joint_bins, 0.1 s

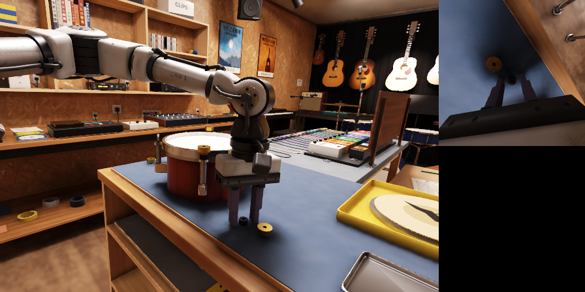R joints -27 104 101 99 -102 -77 -132, 724 -189 27, -1 -1 -100, -89 45 0, 33. Torso joints 586. Base. Camera 394 -431 263, 70 67 -24, 70 -71 5

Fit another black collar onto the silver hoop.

128 128 128 128 128 128 128 8 128 128 128 128
